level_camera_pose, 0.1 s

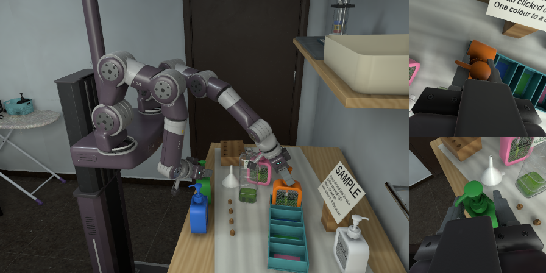R -27 607 1065, 46 50 74, 85 0 -53, 56. L 287 597 977, 50 86 2, 3 0 -100, 31. Base. Camera 742, -1 40 92, 100 3 0
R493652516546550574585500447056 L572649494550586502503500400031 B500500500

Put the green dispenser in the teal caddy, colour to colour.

R494653518546550573585500447056 L572649494550586501503500400021
